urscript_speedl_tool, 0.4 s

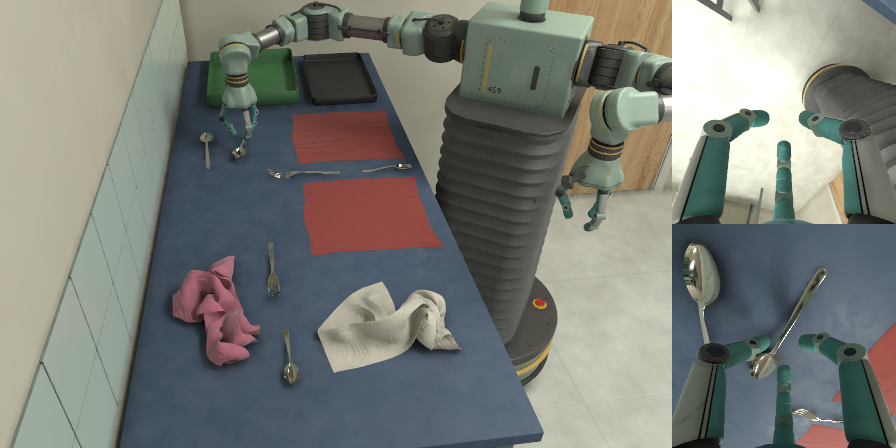R -267 825 1522, 0 100 0, 100 0 -7, 39, tips 0 -28 146, 24 14 146, -24 14 146. L 509 725 978, 0 100 0, -89 0 47, 40, tips 0 28 146, 24 -14 147, -24 -14 147. Base. Camera 874, 0 61 80, 100 0 0

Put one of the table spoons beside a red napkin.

speedl(in_tool([0.001, 0.002, 0.062, 0.00, 0.00, 0.00]), a=5) # right
rq_move(184) # right
set_thumb([0.000, 0.000, 0.000]) # right
set_index([0.000, 0.000, 0.000]) # right
set_middle([0.000, 0.000, 0.000]) # right
speedl(in_tool([0.000, 0.000, 0.000, 0.00, 0.00, 0.00]), a=5) # left
rq_move(182) # left
set_thumb([0.000, 0.000, 0.000]) # left
set_index([0.000, 0.000, 0.000]) # left
set_middle([0.000, 0.000, 0.000]) # left
set_base([0.000, 0.000, 0.000])
